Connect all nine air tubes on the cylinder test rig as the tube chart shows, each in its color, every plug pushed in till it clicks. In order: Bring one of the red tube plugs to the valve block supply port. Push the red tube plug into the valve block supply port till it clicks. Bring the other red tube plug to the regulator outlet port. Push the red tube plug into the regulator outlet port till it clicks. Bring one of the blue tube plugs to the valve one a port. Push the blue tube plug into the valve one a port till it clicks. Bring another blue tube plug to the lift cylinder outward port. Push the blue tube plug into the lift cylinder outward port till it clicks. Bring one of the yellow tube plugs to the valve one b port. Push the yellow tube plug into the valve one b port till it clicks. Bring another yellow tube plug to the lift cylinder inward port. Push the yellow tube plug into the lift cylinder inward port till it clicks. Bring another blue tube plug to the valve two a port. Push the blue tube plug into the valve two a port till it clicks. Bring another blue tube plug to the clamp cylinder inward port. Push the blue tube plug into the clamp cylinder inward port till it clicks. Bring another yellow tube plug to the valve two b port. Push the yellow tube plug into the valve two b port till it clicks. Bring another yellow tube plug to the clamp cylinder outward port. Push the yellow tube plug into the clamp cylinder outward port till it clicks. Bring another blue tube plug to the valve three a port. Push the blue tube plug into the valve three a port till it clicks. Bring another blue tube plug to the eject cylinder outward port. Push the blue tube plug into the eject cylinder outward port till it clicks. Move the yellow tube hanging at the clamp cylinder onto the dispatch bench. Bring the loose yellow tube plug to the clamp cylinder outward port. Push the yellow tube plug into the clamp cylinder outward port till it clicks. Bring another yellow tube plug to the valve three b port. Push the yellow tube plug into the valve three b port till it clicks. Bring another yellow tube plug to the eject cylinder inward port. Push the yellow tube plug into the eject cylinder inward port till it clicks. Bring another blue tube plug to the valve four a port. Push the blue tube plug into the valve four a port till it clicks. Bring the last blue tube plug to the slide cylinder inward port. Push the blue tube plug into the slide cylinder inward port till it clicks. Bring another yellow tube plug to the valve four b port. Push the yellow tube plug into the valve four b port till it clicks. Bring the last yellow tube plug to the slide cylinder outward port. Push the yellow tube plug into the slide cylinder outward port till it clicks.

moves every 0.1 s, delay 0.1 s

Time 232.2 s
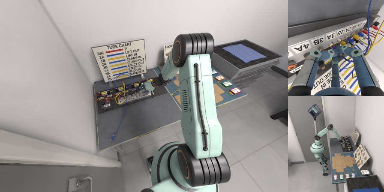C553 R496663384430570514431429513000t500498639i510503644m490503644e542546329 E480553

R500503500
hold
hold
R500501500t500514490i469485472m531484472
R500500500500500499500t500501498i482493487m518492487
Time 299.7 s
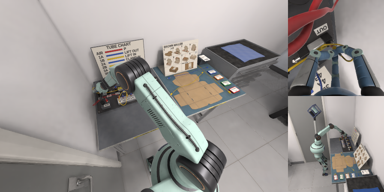C553 R407660386436570531436429530000t500499639i510503644m490503644e492562318 E480553

R497500500496500493500t500480508i508508503m491508503
R497499501496500491500i510510504m490510504
R497498502495500489500i510508503m490508503
R497499502494500487500i504503501m496503501
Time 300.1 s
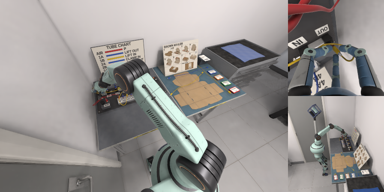C553 R406660385443578526429437533025t500479646i517510646m482510647e491563317 E480553

R498499502494501486500i500499500m500499500
R497499502494501486500
R497499502494500487500i499499500
R498500502495500488500m501500500
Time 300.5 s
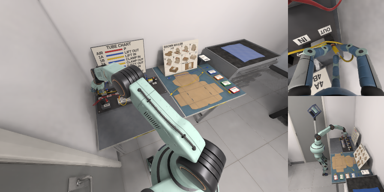C553 R405660386460590518419456539028t500478647i519511647m481511647e487570318 E480553

R499500501497500492500
R500500500
R500500499500500499500
hold
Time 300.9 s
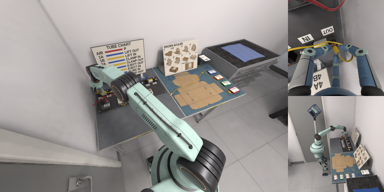C553 R405660386469594515415466540028t500478647i519511647m481511647e484578319 E480553

hold
hold
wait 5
R499499500t500505500i495497500m505497500
R498498500
